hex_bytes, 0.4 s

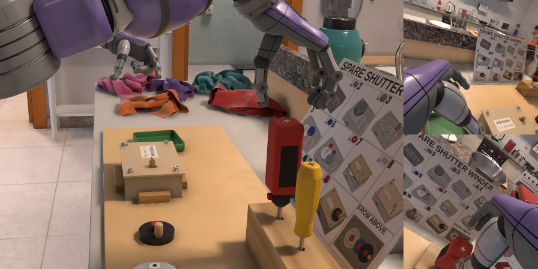R 131 176 668, 0 100 0, 98 0 19, 61, tips 15 9 124, 21 84 125, 4 85 125, -12 85 122. L -142 253 1121, 14 62 -78, -99 4 -15, 61, tips 15 6 124, 15 -95 125, 6 -43 75, -10 -40 66. Base. Camera 445, 1 33 94, 100 -3 0

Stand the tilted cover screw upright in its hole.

8008008008008008005DE80080080080080080080080080080080080084485A96677D51E9AD9248007F17F780E8AC73A800800800800800800800800800
